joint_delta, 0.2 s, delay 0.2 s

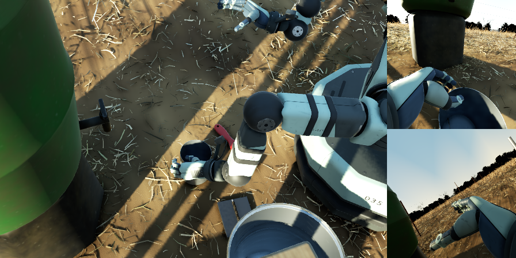R joints 130 14 48 122 14 82 50, 545 24 461, 62 78 4, 75 -61 25, 81, tips 13 -10 103, 18 89 104, 3 90 105, -11 90 102. L joints 105 23 -15 102 -43 52 25, 550 323 115, 60 -52 -60, -66 -76 0, 28, tips 13 -21 104, 18 -60 105, 4 -62 105, -10 -61 102. Torso joints 16. Camera 246 921 1194, 24 -54 -81, -90 -43 2

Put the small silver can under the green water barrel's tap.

R500500499500500501501500 L481501508484502504502501t500502500i500501500m500503500r500501500
